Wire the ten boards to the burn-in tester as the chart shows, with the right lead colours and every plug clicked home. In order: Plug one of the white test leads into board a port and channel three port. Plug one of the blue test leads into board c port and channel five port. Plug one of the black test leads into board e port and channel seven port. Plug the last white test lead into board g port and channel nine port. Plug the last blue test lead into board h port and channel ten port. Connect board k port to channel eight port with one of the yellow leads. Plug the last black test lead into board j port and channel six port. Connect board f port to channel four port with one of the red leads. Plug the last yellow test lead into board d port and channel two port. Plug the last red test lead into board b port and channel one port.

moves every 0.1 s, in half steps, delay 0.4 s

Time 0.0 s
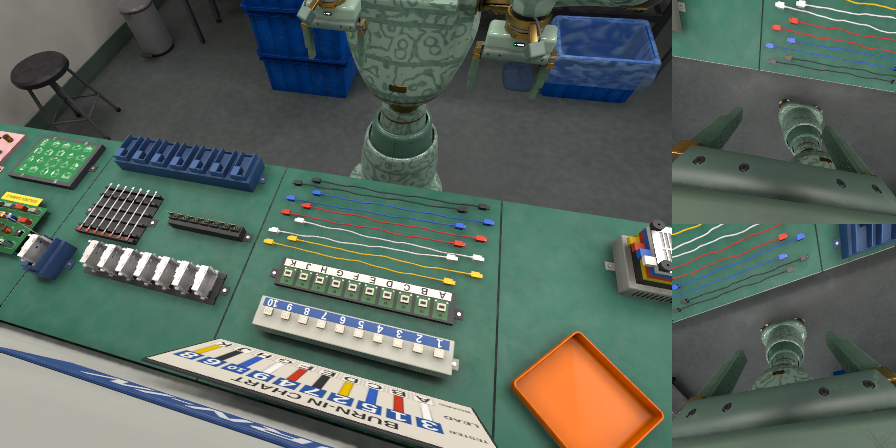C559 R488623434500600500406500533110e436578483 L573625400500600500405500532110e635591429

hold
R500492503 L500492503e501486506
R502476504e504474508 L500476503e501458516
R501460506e508456513 L502458504e501436523
R501452506e510450514 L501452506e498430523
R500452500e511452512 L500452503e496434519
R500462497e509458509 L500462497e495446514
R500478497e505470503 L500478497e498460510
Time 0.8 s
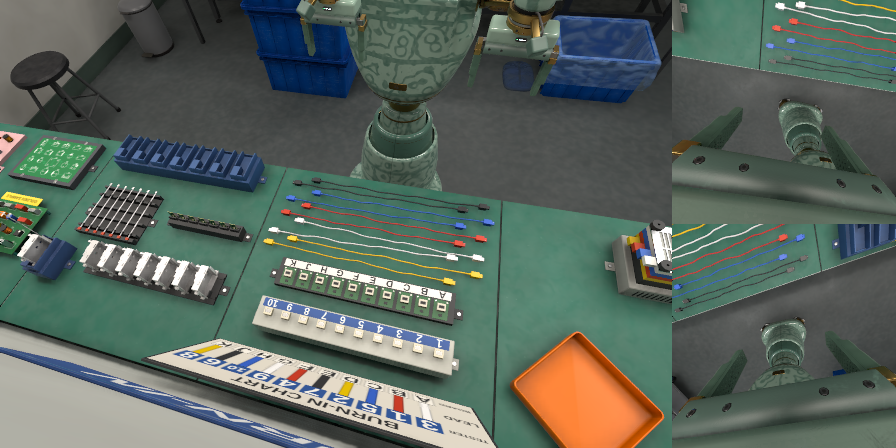C559 R488619434500600500406500533110e436576483 L573621400500600500405500532110e635587430

R500494497 L498494499e499482504
R500500500 Le499496502
hold
hold
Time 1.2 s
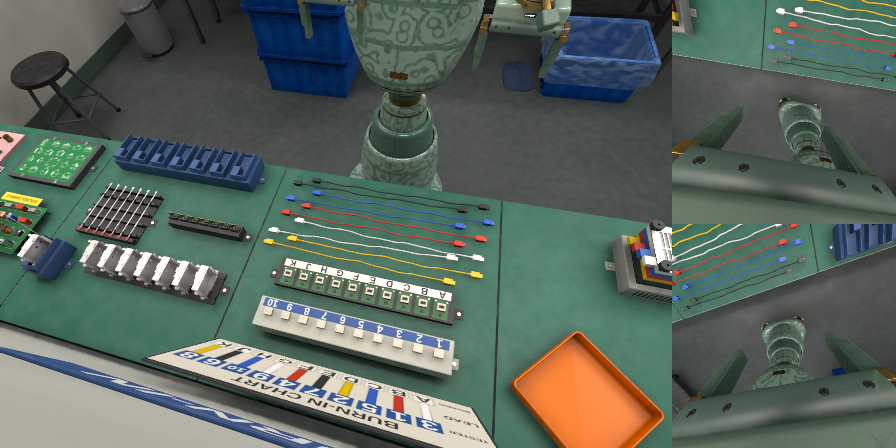C559 R488610434500600500406500533110e439564486 L573612400500600500405500532110e634571435

hold
hold
R502500501
R507502500501500496500
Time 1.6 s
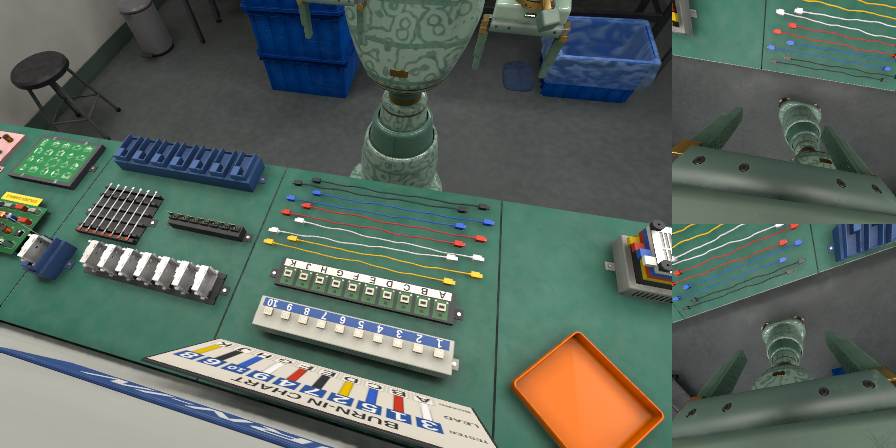C559 R488610434500600500406500533110e439564486 L572612400500600500405500532110e634571435

R514502500500502490500e497502500
R522504500499504487500e498498503 L502498501
R530504502499504484500e497502500
R539504500500506478500e496506499
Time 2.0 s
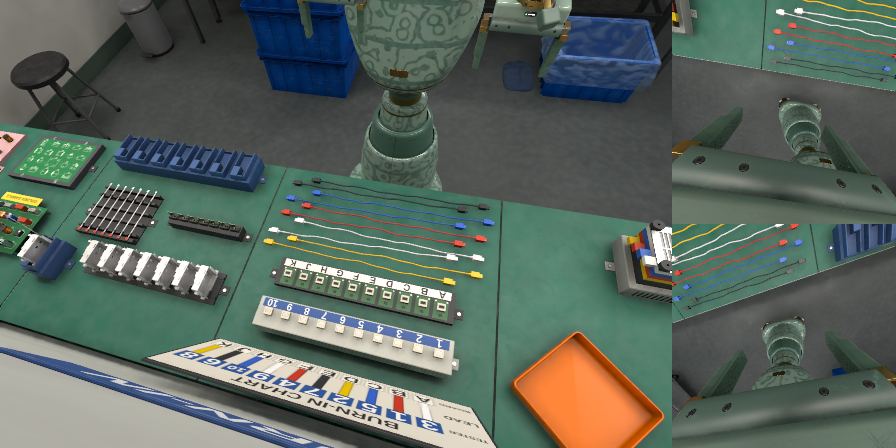C559 R489610434501600500406501533110e439564486 L573612400500600500405500532110e634571435

R544502499501510474500e494506501
R552500499502512470500e493508500
R560496501504514463500e492508501
R568490501505518457500e489510502
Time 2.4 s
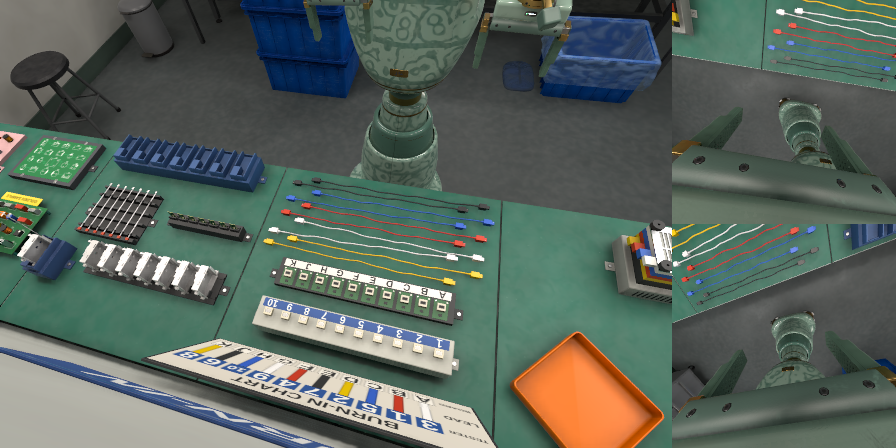C559 R495611434514599500408513536110e438565486 L573612400500600500405500532110e634571435

R572482499508524454500e489510502
R576472497511528449500e489510502
R576462492517534444500e489512502
R574452488522538440500e489512502
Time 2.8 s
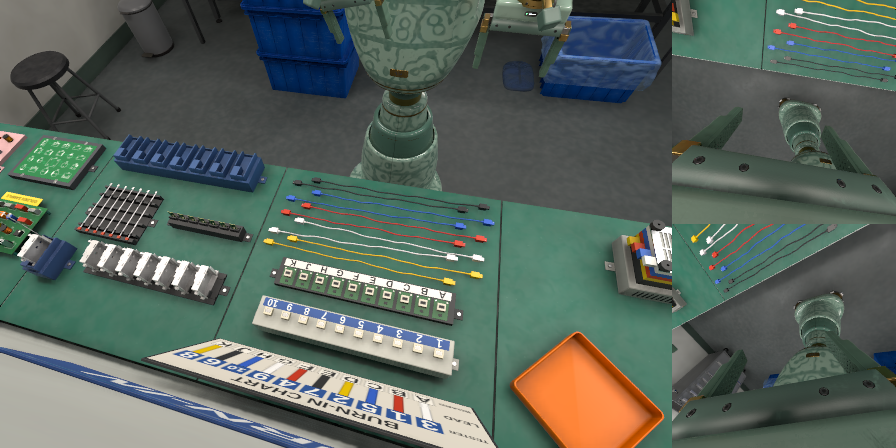C559 R506611433535594500416531545110e437566486 L573612400500600500405500532110e634571435

R567442481528544439500e488516499
R558432470533550435500e487516501
R544428458540554433500e487516501
R526426445545556432500e486516502
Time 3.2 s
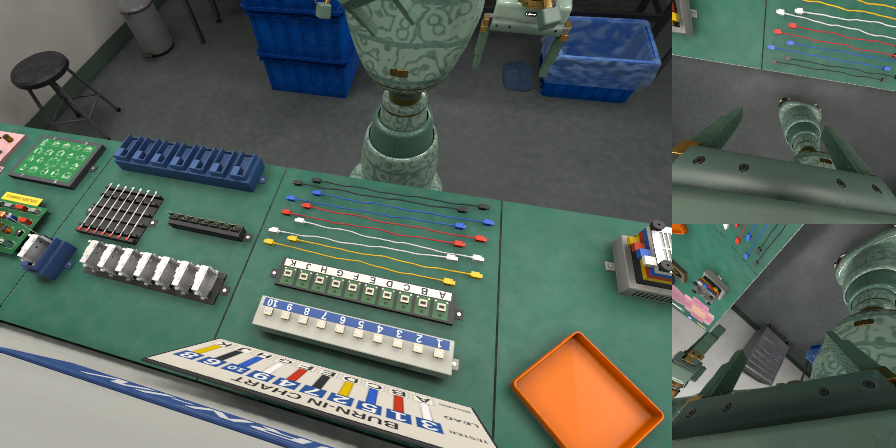C559 R522604432567574497446552566110e435568486 L573612400500600500405500532110e634571435

R505430433553560432500e486516502
R483442423558564431500e486518502
R462460415563566431500e486518502
R441482410567568432500
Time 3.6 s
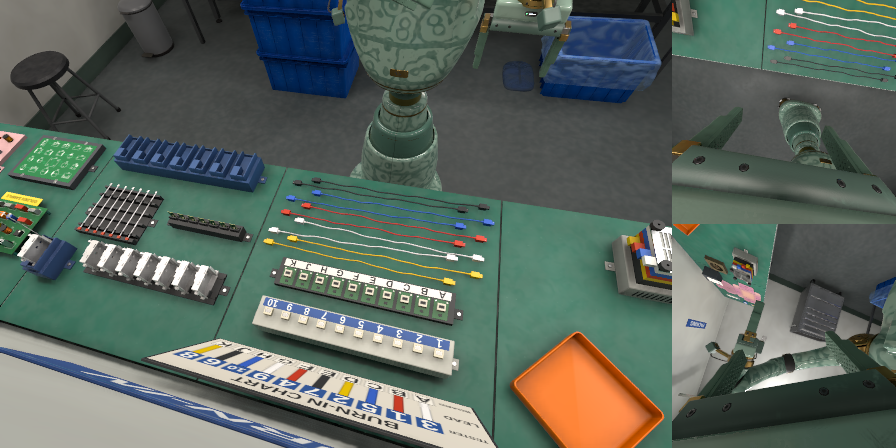C559 R533590424590539481500543590110e433570486 L573612400500600500405500532110e634571435

R423506412569570433500
R410534420571570437500e486520502
R399560432573572441500e488516504
R392586452574574447500e488516504
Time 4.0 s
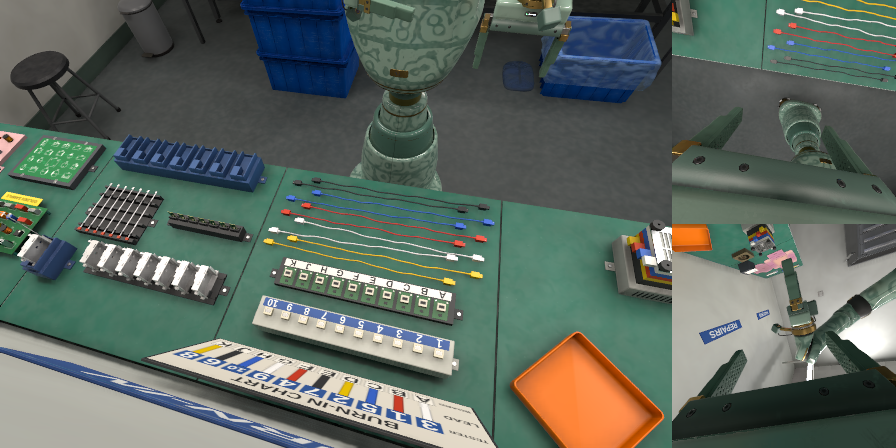C559 R528580407585509448553488584110e431573487 L573612400500600500405500532110e634571435

R389604474572574453500e488518504
R392618498570574459500e490514503
R398628524570572466500e493510503
R400630545566570475500e491508506
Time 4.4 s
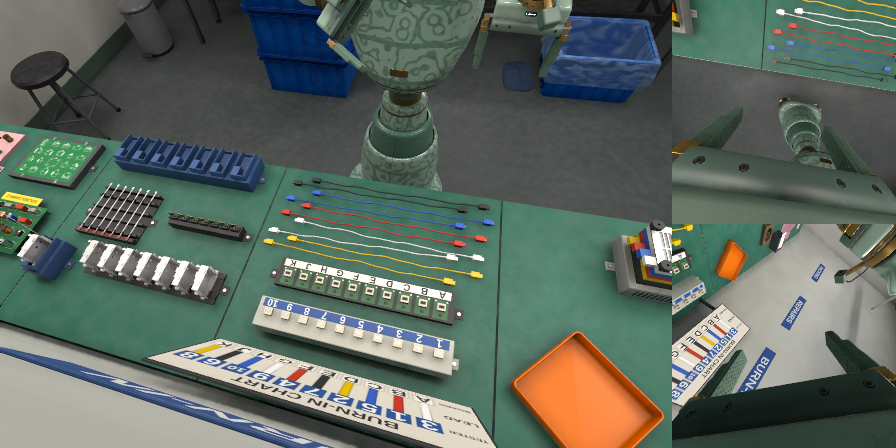C559 R508589391552515416564428527110e428577487 L573612400500600500405500532110e634571435

R396634564564568489500e489514505
R395632578560564501500e492516501
R398622590559558507500e492518501
R407604598555552512500e496514499
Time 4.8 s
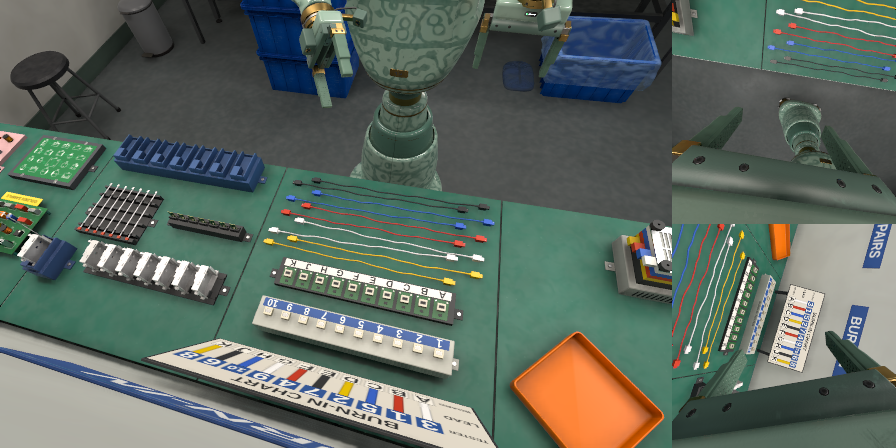C559 R486615392513551415535417456110e426580488 L573612400500600500405500532110e634571435

R418586604550548516500e494512501
R428566603546542518500e496514499
R438552599543534518500e494514501
R447540590539528518500e498510499
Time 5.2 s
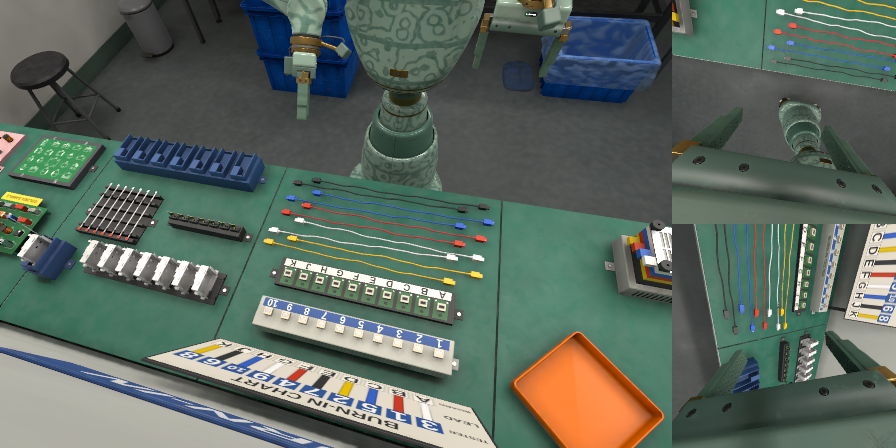C559 R461644412477584450503450414110e423585489 L573612400500600500405500532110e634571435

R454528580535524517500e497508500
R461518570530518516500e496510502
R466512562526514516500e496510502
R473508552522512513500e497506498
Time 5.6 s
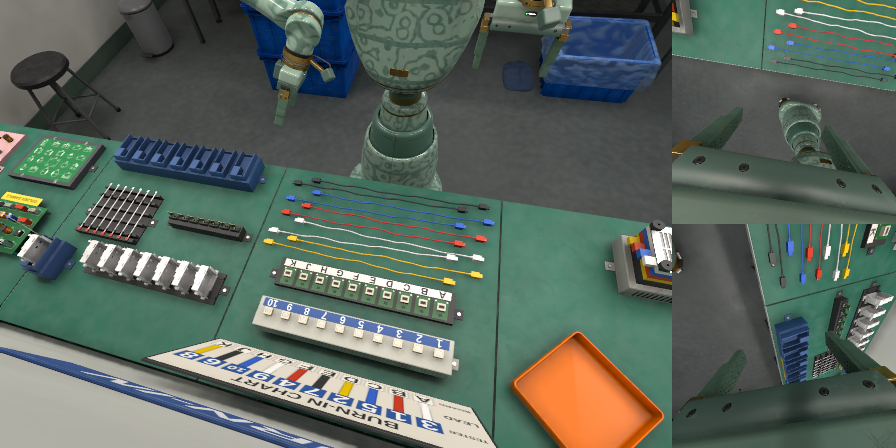C559 R449655431459590482485474405110e422587490 L573612400500600500405500532110e634570435

R479504541519508511500e500502497
R483504532514506508500e501504498
R490500522510504507500e498500499
R494500515507502505500e501502498
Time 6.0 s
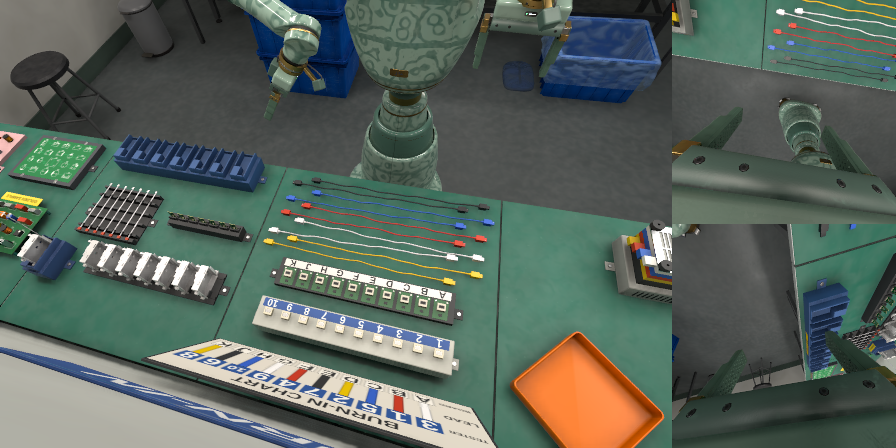C559 R441659445448585506475492404110e420589491 L573612400500600500405500532110e634571435

hold
R499500502
hold
hold
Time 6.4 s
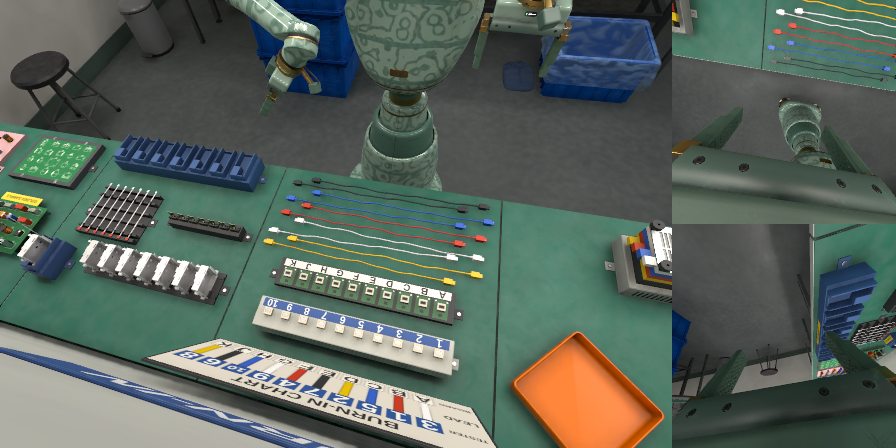C559 R438659451444581516472499404110e420590491 L573612400500600500405500532110e634571435

hold
L499504502500504497500
L493524503500518490500
L488554504502540477500e466502479
L484586509506566463500e444504468
L482610519512588455500e427512461
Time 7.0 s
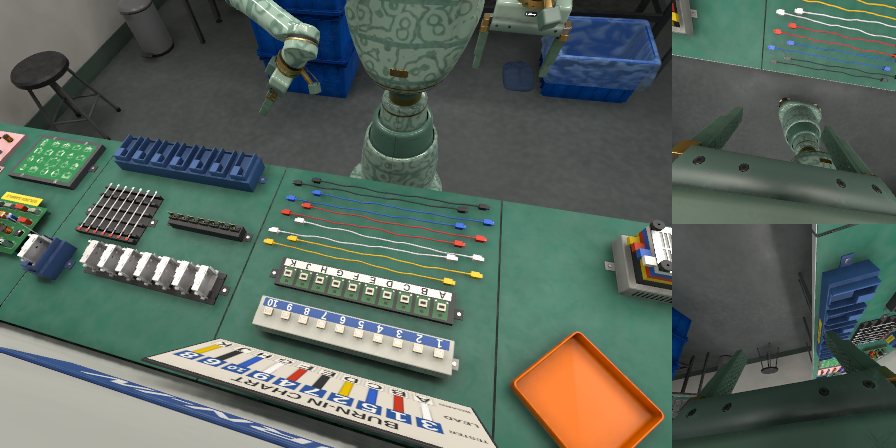C559 R437659452444581517471500404110e420590491 L573612400500600500406500534110e634571435

L482624526518604449500e415522458
L486620534526608450500e411530460
L490610539530606453500e415538465
L494592537530592460500e431538474
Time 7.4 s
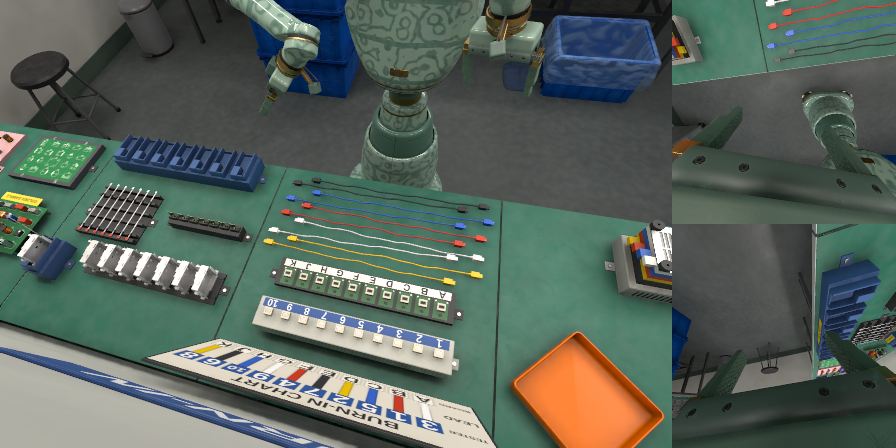C559 R438659452444581517471500404110e420590491 L570626401521598500426516566110e627571431

L495568531525570471500e445528484
L496540519517544483500
L498514510507518493500
hold
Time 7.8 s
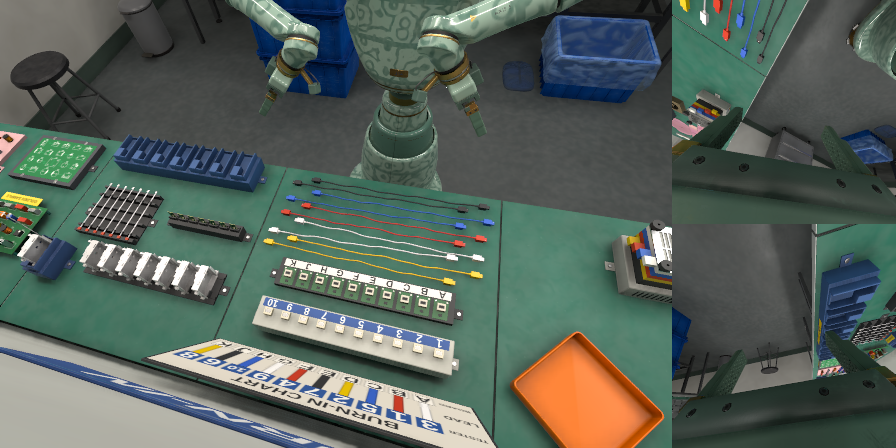C559 R437659452444581517471500404110e420590491 L567654409553584487509509599110e604580421

hold
hold
hold
hold
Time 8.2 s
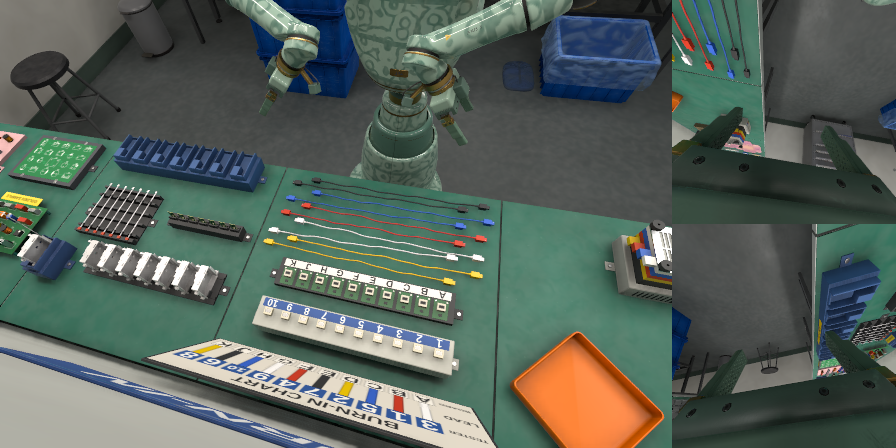C559 R437659452444581517471500404110e420590491 L566659412557581483530500595110e600582420

L502498501
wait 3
B501500500
B503500500
B505501501
B506501501
B508501501
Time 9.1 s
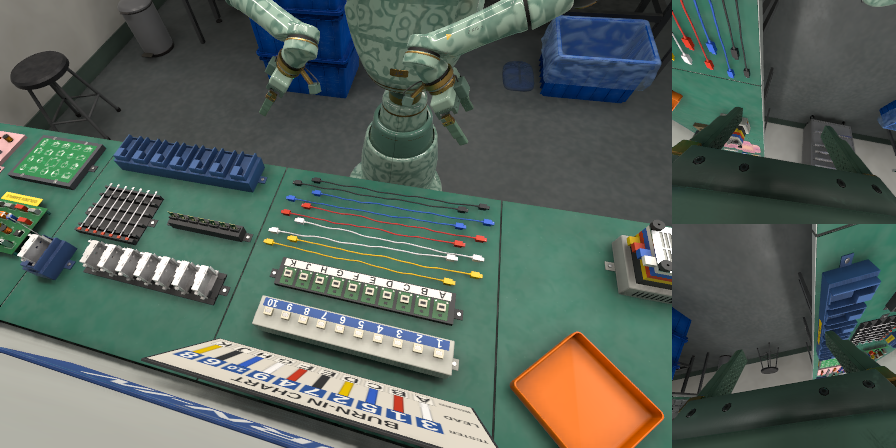C559 R437659452444581517471500404110e420590491 L566659412556581483529500596110e600582420

B510501501
B513501502
B515502502
B516502502
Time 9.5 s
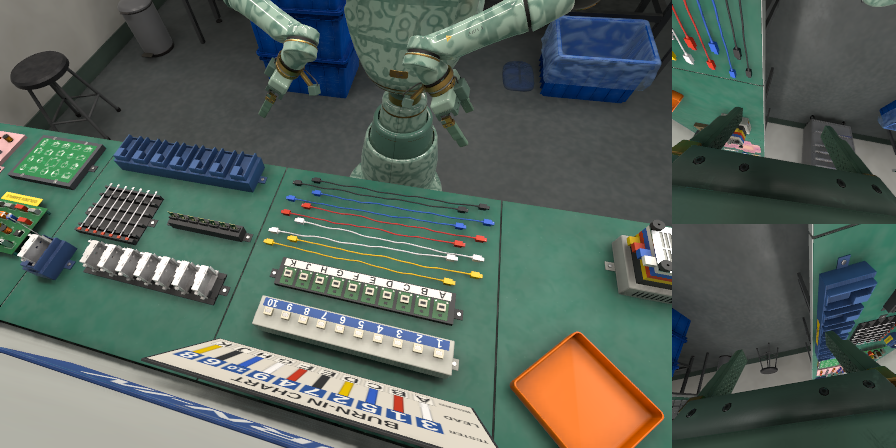C559 R437659449444581517472500404110e420590488 L566659410556581483529500596110e600582417

B517502502
B519502503
B520502503
B521503503
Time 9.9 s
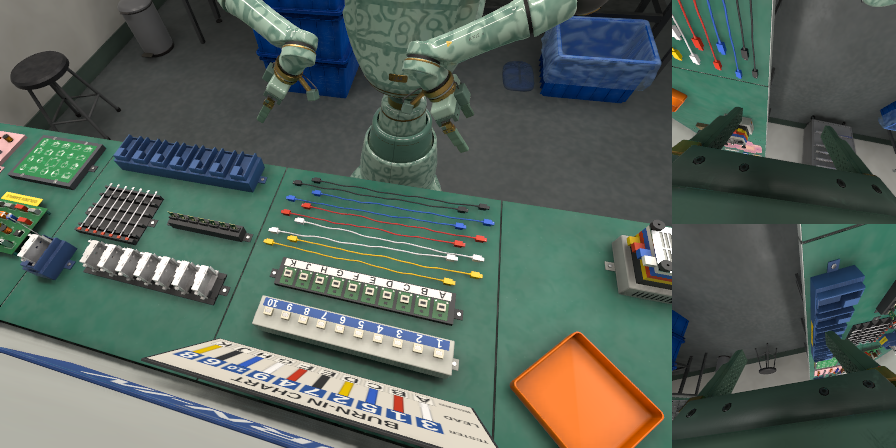C559 R436659444444581516472500404110e419590483 L566659405557581483528500596110e599582413

B523503503
B524503503
B525503503
B526503503
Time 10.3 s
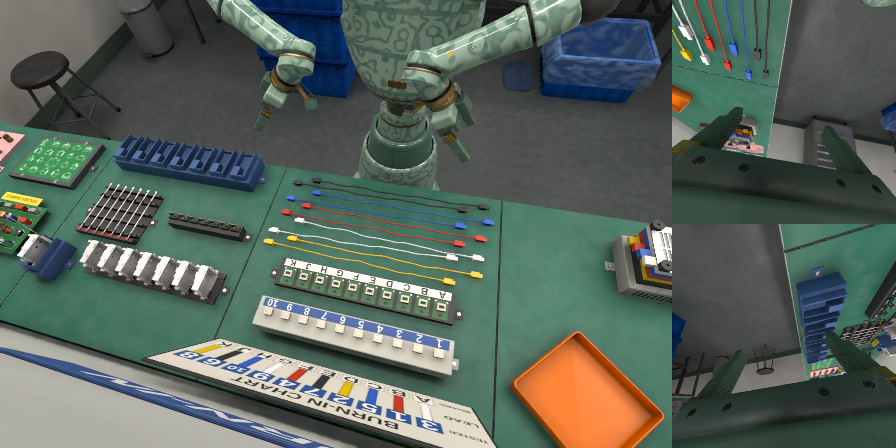C559 R435659434443581516473500404110e417590471 L565659397557581484528500596110e598582403

B526503503
B526503503
B526503503
B527503504
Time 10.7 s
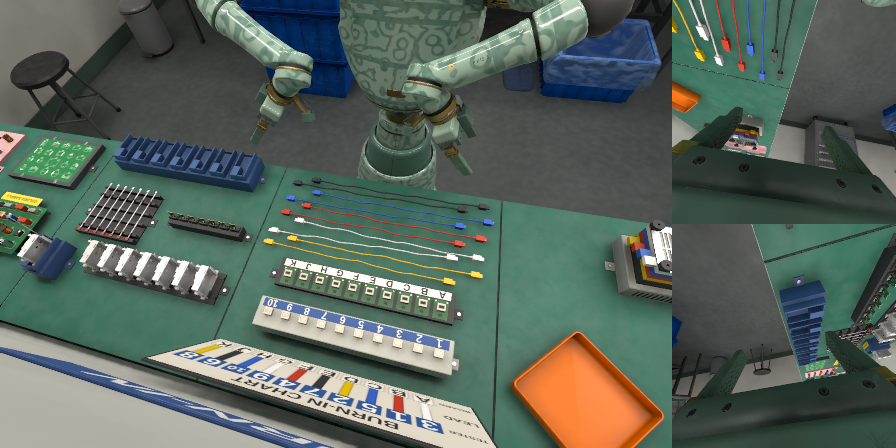C559 R434659424443581515474500404110e416590463 L564659388557581484527500596110e597582396

B527503504
B527503504
B526503503
R500498503 B526503503
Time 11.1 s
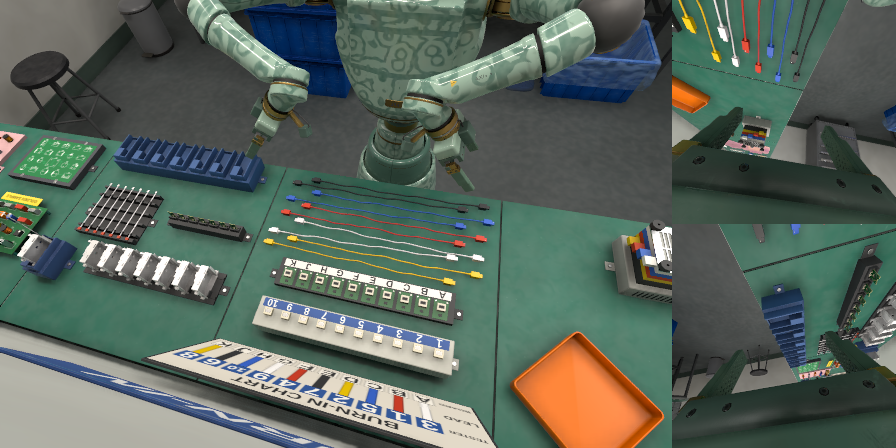C559 R432659412443581515475500403110e414590450 L563659377557581485526500597110e596582385

B526503503
B525503503
B524503503
B523503503
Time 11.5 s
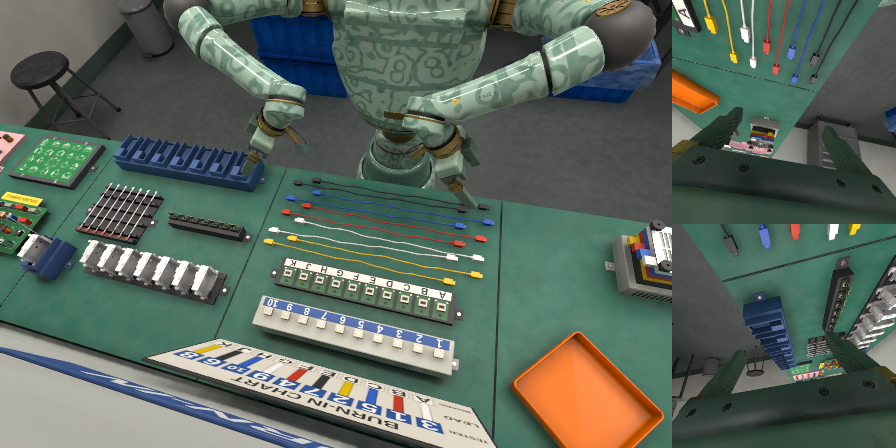C559 R431659399443581514476500403110e412590437 L562659365557581485525500597110e595582374

B522502503
B520502503
B519502503
B517502502
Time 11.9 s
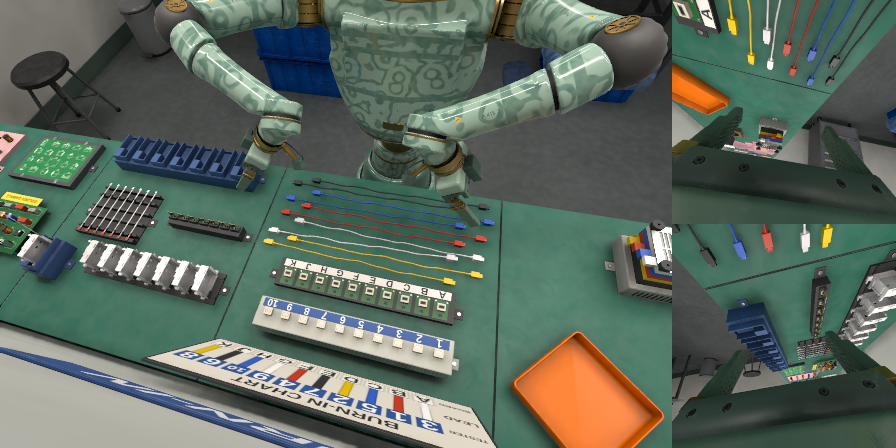C559 R430659387443581514477500403110e411590426 L561659355557581486524500597110e594582364

B516502502
B514502502
B512501502
B511501501
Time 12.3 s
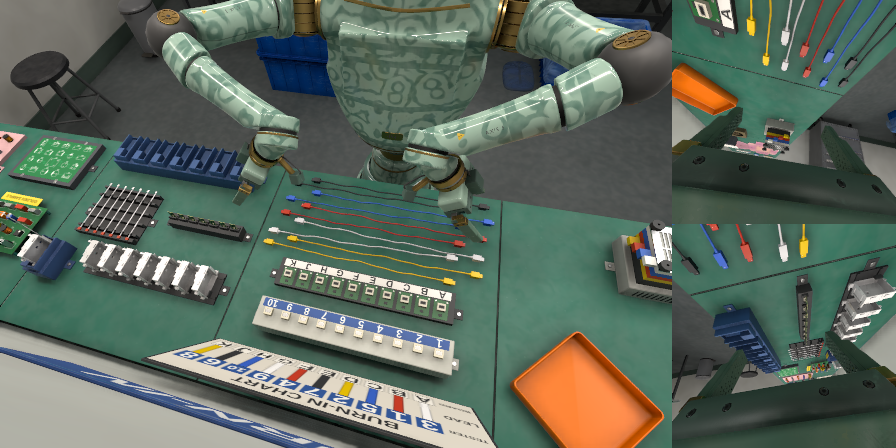C559 R429659378443581513477500403110e409590415 L560659346557581486523500597110e593582356

B509501501
B507501501
B505501501
hold
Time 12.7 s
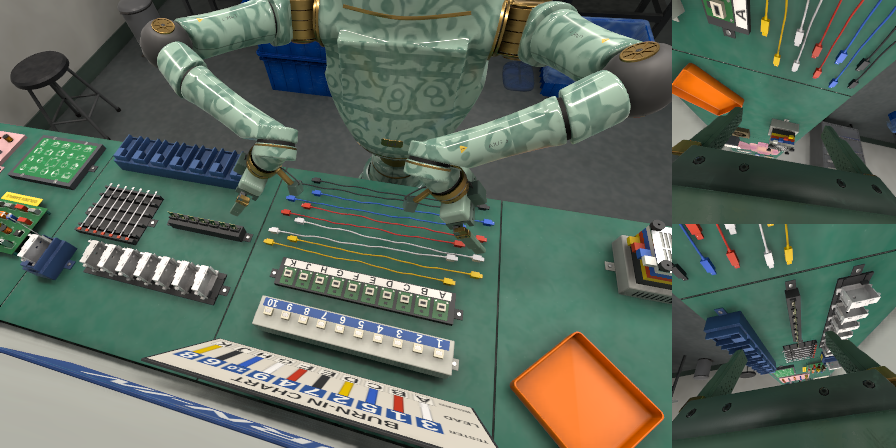C559 R429659370443581513478500402110e409590407 L560659339557581487522500597110e593582349

hold
hold
R509518501500500500460 L494518505500500500460
R519540501500500500460 L486540510500500500460
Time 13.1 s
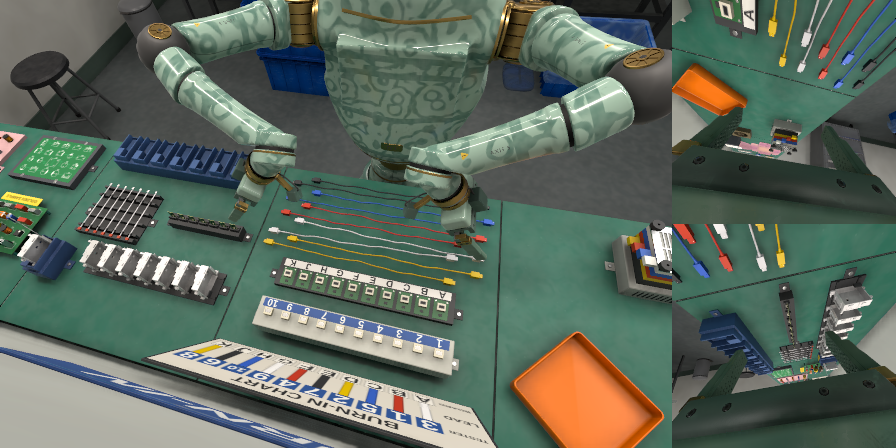C559 R428659367443581513478500402110e408590405 L560659337558581487522500598110e593582347

R527564499500500500460 L480564515500500500460
R533578499500500500460 L475580519500500500460
R534588500500500500473 L475588519499500502464
R530588499 L477588516
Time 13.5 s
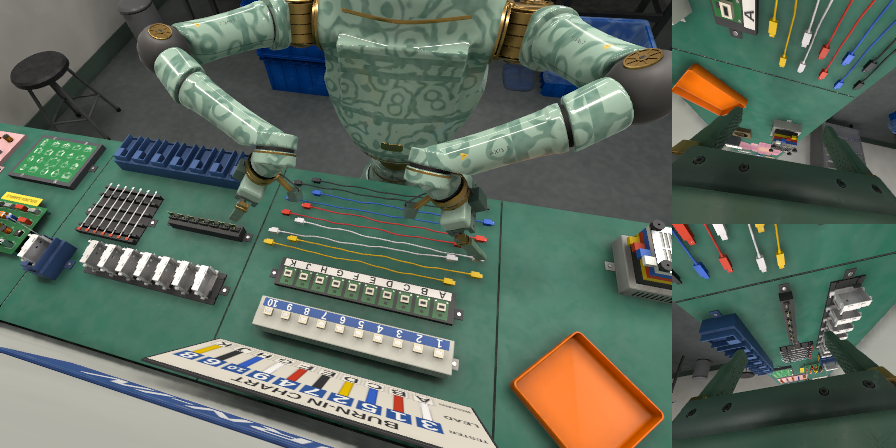C559 R429661367443581513478500402092e409591404 L559661337558581487522500598102e592583346

R523580502e517564483 L484580513e480570493
R516568501 L489568509
R507548500498500499500 L494548505
R504532501 L498532503
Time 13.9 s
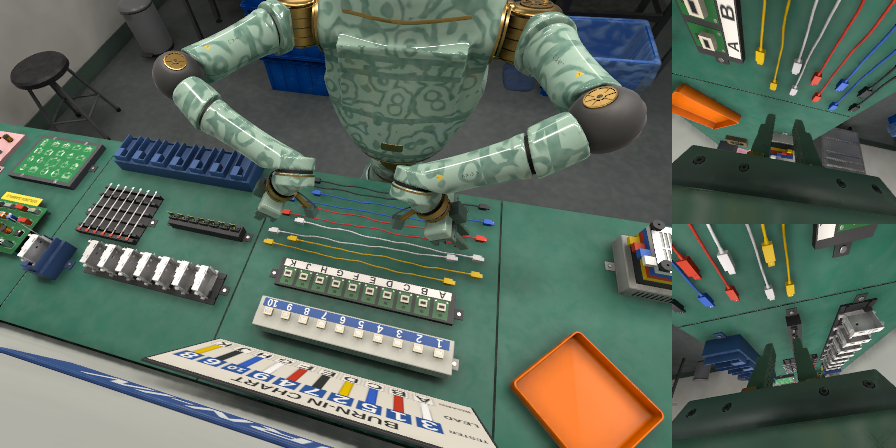C559 R436679367442580513478500402025e415604395 L554679341558580487522500598026e582598343

R502516501 L500516500
L502504501502500501500
hold
hold
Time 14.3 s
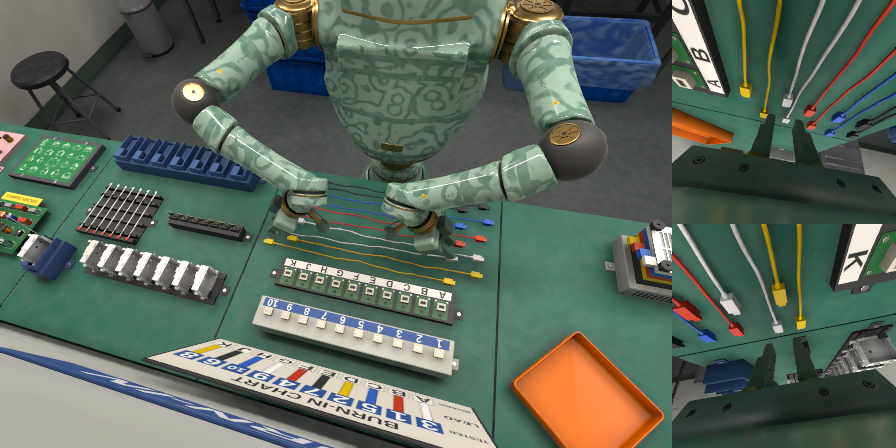C559 R439692367442581513478500402025e417613394 L552692342558581487522500598026e580607343

hold
hold
R495506507500500500494 L503510500500500500494
R489512512 L506522499500498500500
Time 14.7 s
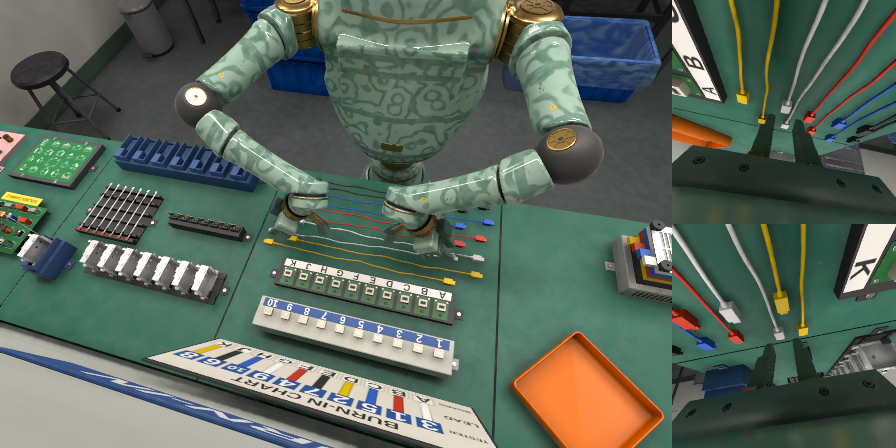C559 R439694367443581513478500402025e417614394 L552694343557581487522500598026e580609343

R492518511 L504528501
R497518505 L503526500
R499518502 L502520501
R500518500 L500512500
R500516500 L499506502
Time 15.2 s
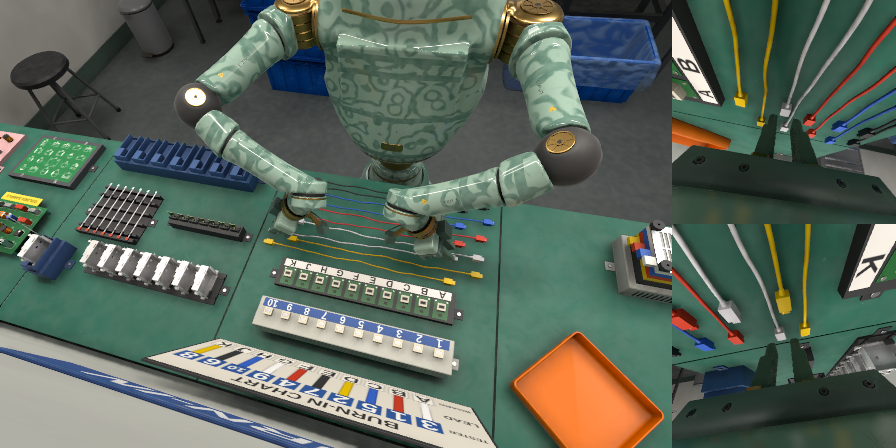C559 R438695368443581513478500402019e416615395 L552697342557581488521500598020e580611343

R502510501
R502504501 L500502500499500502500
hold
hold
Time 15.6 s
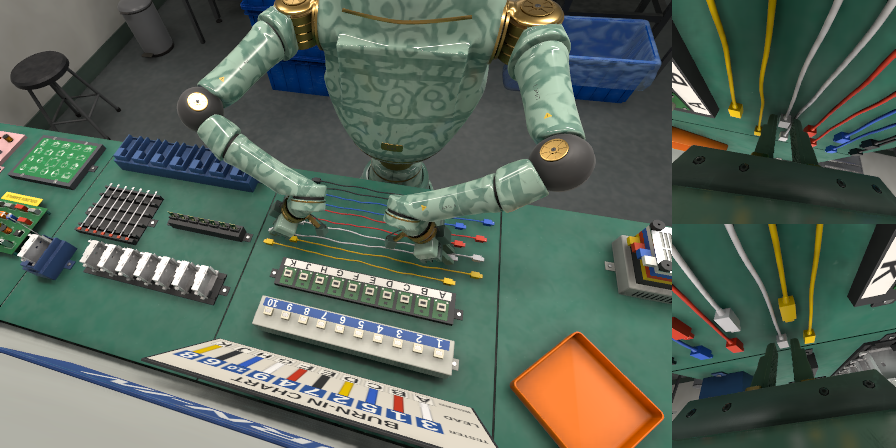C559 R438700369443581513478500402019e417619395 L553701342558581488521500598020e579614343

hold
R500500500500500500481 L499502502500500500480
hold
hold
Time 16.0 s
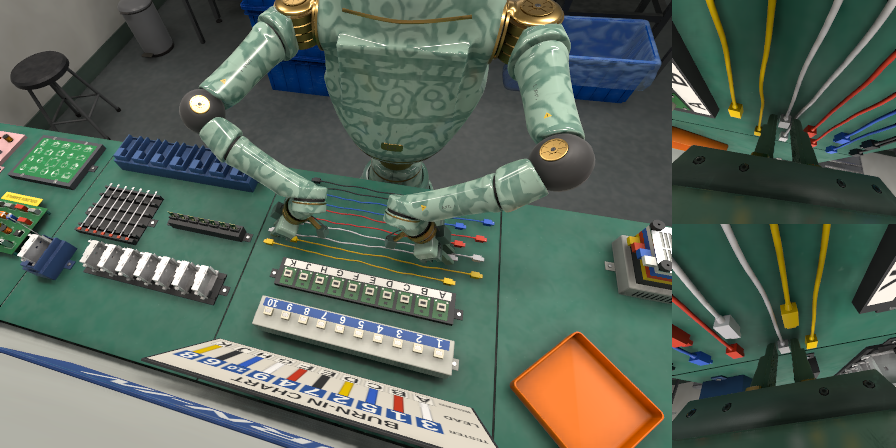C559 R438701369443581513478500402019e417619395 L553701342558581487521500598020e579614343

hold
R504488498498502499500 L497492500498498503500
R511468495495504497500 L493470500495496507500
R524446490485512490500 L490446498490488518500
R539432483469526481500 L491430496483476532500
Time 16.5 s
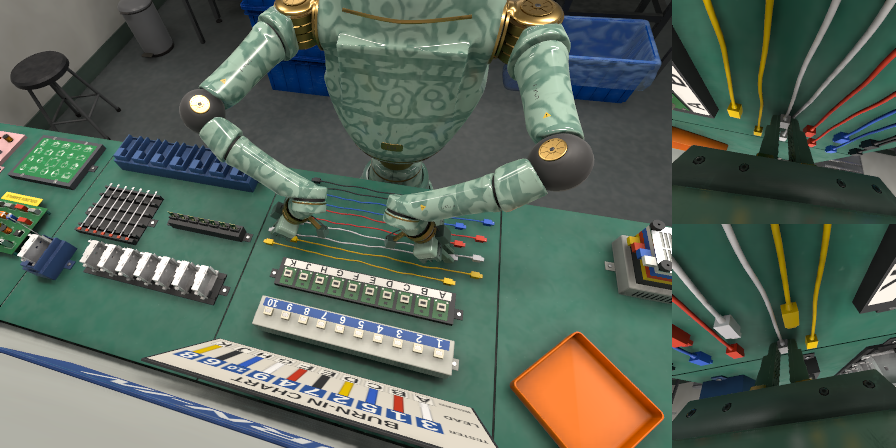C559 R438701369443581513478500402012e417619395 L553701342558581487521500598013e579614343

R548432477460536474500 L496426492477466540500
R553442473456538472500 L502434490475464543500
R558450470456538472500 L506442485473464545500
R565458467455538473500 L513450482475464543500e599484523
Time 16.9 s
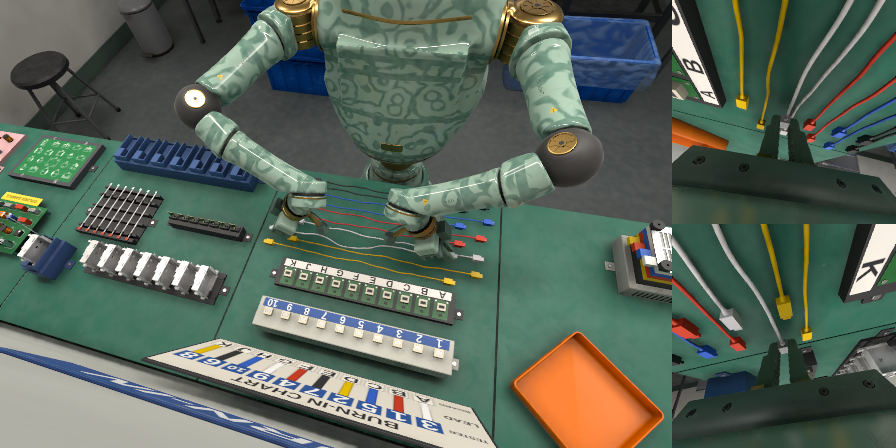C559 R440695368446584511474495404012e416615395 L551695342553584486517505598013e582609342

R575464462455538473500 L519454477473464545500
R582472460456536472500e516506484 L523460474473464545500
R589478457456536472500e528514473 L528464471472464544500
R596484453456538472500 L532470464472464544500
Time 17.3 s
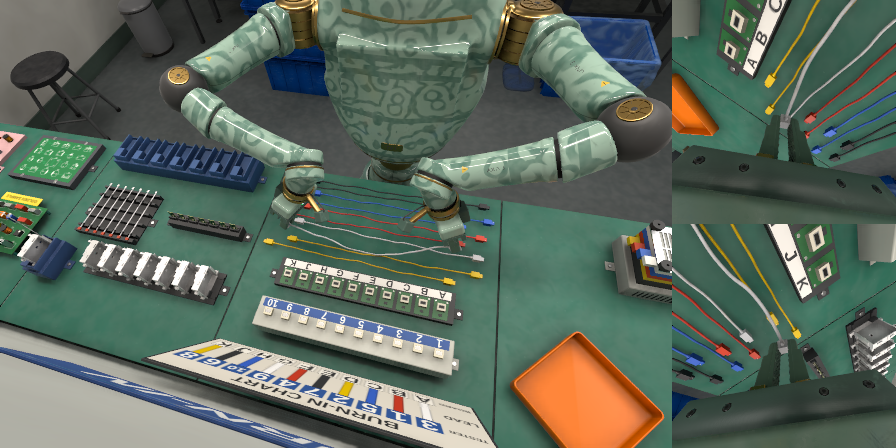C559 R451682362464593494446475420012e412607399 L551681340529594480487524596013e600598344

R604490448455538471500 L536476459473464545500
R610496447453538472500 L541480455473466545500
R607500448453538472500 L541484458472466544500
R602502449453538472500 L539486461472464544500
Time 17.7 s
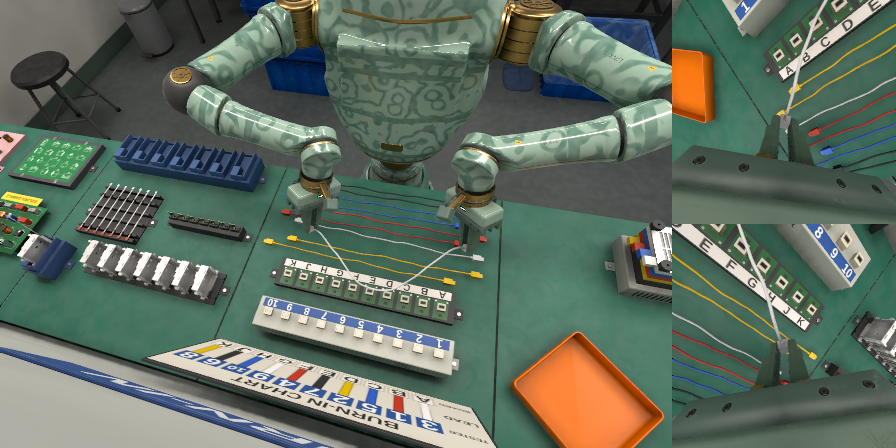C559 R469676353478593471421466449012e415607395 L556672334504594465452532581013e622598352

R590504451455536473500 L537488465473464545500
R582504452455538473500 L535490471472464547500
R577504446458534476500 L533492474475470539500
R579506433468524483500 L532488471481478528500
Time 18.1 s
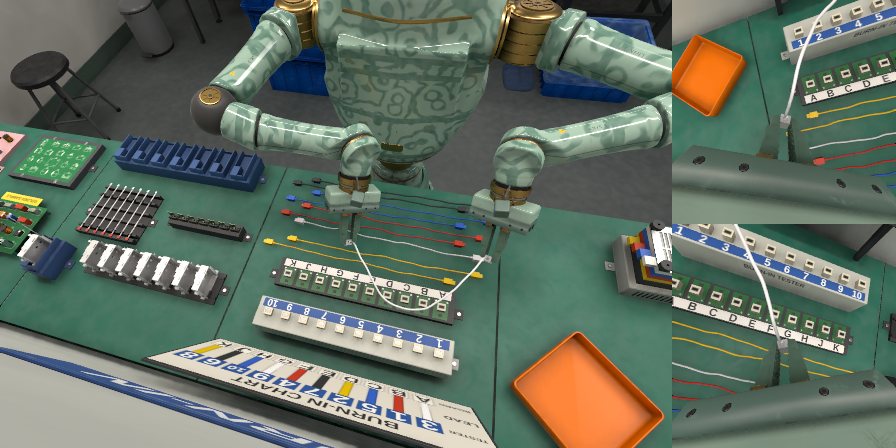C559 R492675341484582446405473486012e431612384 L564667325486583446423525558013e641605366

R567506425479514488500 L526486474487486518500
R540504425e559502492 L514488483494494508500
R508504415e533488494 L504490491
R482504400e523488494 L496494495
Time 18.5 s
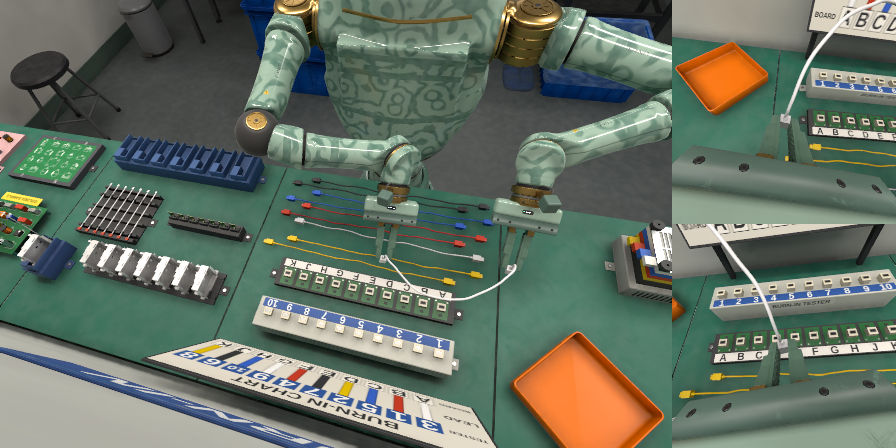C559 R513676328481563425402495521012e456624377 L573665317479563425405504530013e651610379

R472504397e519492497 L496496495
R473504413e518496498 L498498496
R478502433e520498499 L498498499
R483500451499500502500e519500501 L498498499
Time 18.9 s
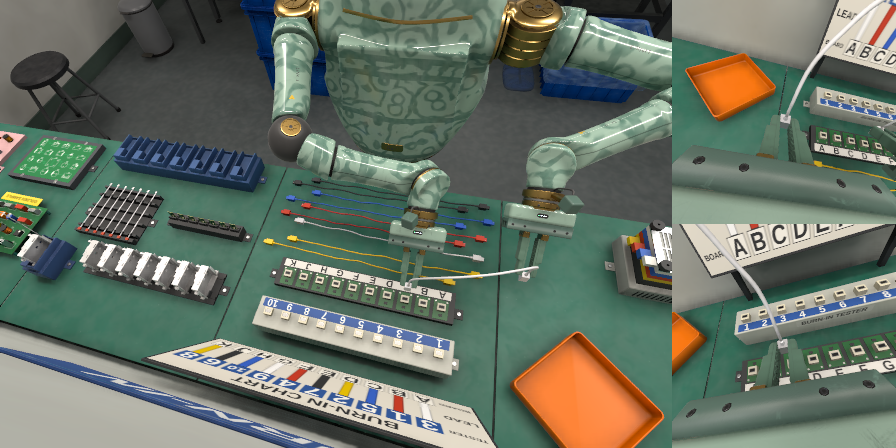C559 R520677313479559422403500526012e465624376 L576663314479559422403500526013e652610381

R487500469
hold
hold
R497500500
